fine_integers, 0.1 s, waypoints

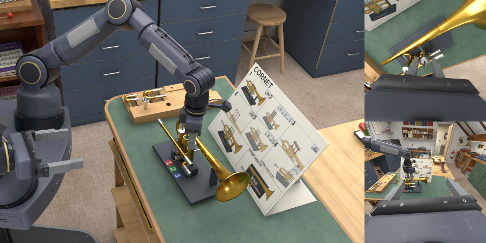R 292 -264 399, 86 48 -15, 50 -86 13, 110. L 564 56 158, 0 0 -100, -5 -100 0, 33. Base. Camera 541 -982 1130, -1 76 -65, 99 7 7
29182,-26386,39854,-20955,-6979,-18716,11000,56441,5599,15834,-31375,717,6,3349,0,0,0

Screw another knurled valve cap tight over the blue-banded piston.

29153,-26301,39866,-20949,-6982,-18724,11000,56489,5676,15830,-31297,2143,30,1749,0,5,2
